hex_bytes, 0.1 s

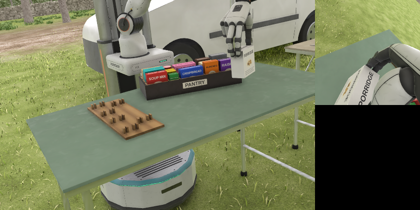R 326 290 1360, 2 100 -1, -62 0 -79, 107, tips 22 3 177, 34 131 178, 9 131 178, -14 60 80, -31 59 73. Base. Camera 491, -4 34 94, 99 12 0

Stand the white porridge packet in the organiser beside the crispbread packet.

6EA80C76E7FF7FA8B5532800800800800800800800800800800800800800800800800800800
